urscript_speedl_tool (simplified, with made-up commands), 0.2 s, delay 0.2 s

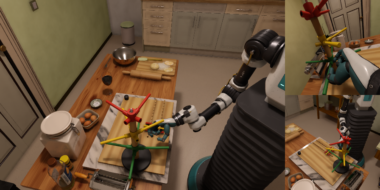R 34 783 512, -46 51 -73, -89 -19 42, 10, tips 18 29 106, 18 65 107, 7 43 74, -10 40 66, -21 39 60. Base. Camera 1712, -2 69 73, 100 3 0

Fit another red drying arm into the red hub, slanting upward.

speedl(in_tool([-0.137, 0.019, -0.178, 0.10, -0.34, 0.90]), a=5)
rq_move(226)
set_thumb([0.000, 0.000, 0.000])
set_index([0.000, 0.000, 0.000])
set_middle([0.000, 0.000, 0.000])
set_ring([0.000, 0.000, 0.000])
set_little([0.000, 0.000, 0.000])
set_base([0.000, 0.000, 0.00])
